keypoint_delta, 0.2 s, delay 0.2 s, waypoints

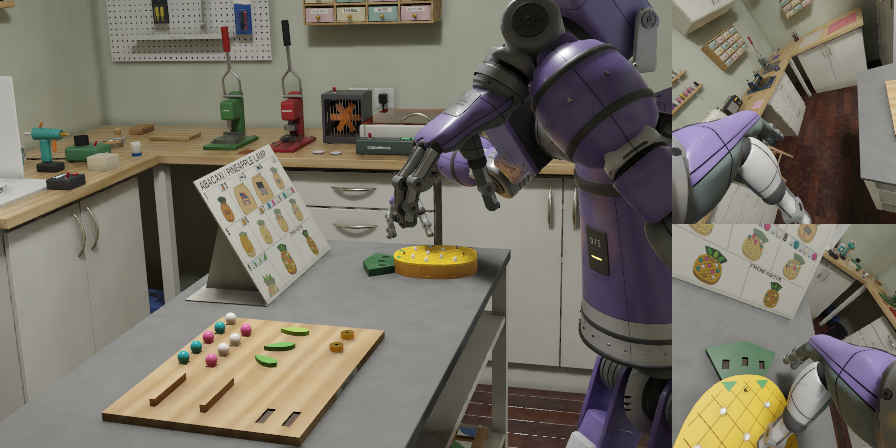R 147 633 2249, 13 98 -11, -72 17 67, 96, tips 15 -10 123, 24 105 125, 7 105 125, -10 40 66. L 117 288 1125, 0 100 0, 93 0 37, 96, tips 15 12 123, 21 -106 124, 4 -106 125, -13 -107 122. Base. Camera 1569, -1 26 97, 100 4 0

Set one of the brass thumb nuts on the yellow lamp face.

R480466436484508544521493474t500525501i500481501m500480500r500500500 L500500500 B500500500
